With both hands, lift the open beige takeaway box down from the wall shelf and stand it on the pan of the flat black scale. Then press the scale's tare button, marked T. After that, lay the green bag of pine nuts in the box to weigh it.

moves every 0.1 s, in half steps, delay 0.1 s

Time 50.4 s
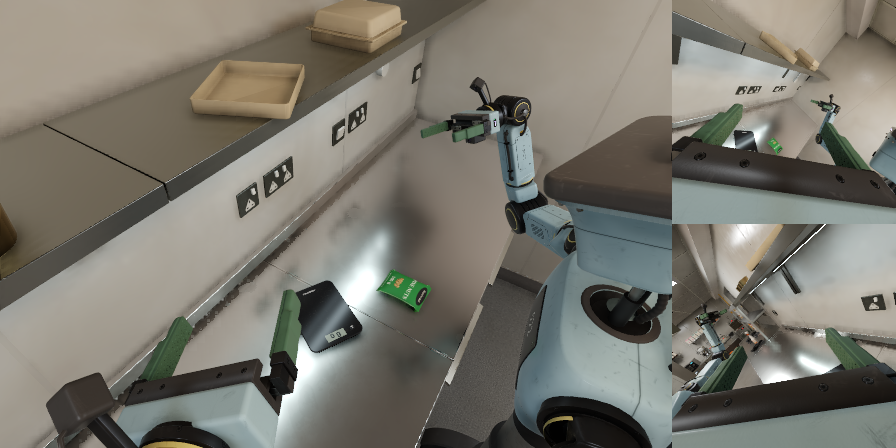C541 R557609452411510456463540584110e634672459 L473581310506514599593462500110e501642246

R500462500e500464500 L500464500e500464500
R500464500e499464498 L500464500e500464500
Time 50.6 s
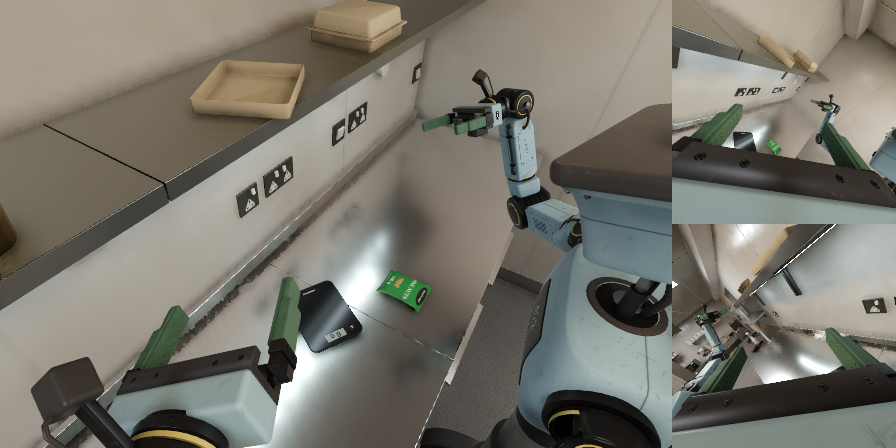C541 R557605452411510456463540584110e634668459 L473577310506514599593462500110e501637246

R500462500e499462498 L500462500e500462500
R500462500e499462498 L500460500e502460499
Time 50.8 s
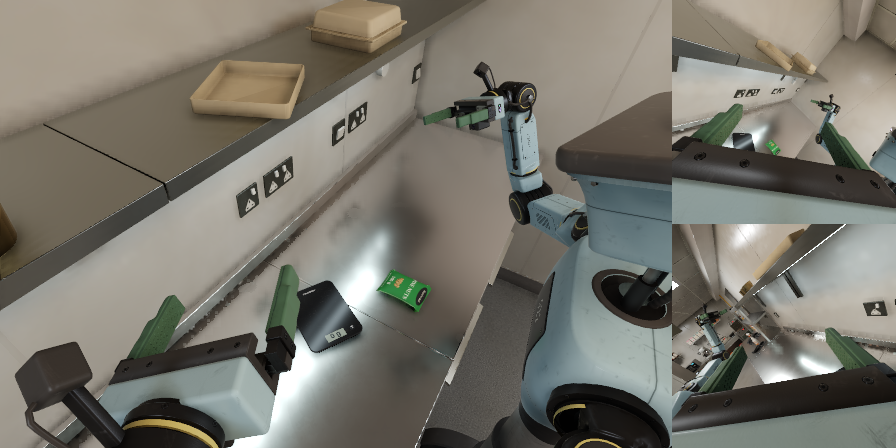C541 R557601452411510456463540584110e634663459 L473572310506514599593462500110e501633246

R500462500e499462498 L500462500e501462498
R500472500e500470494 L500472500e503470495
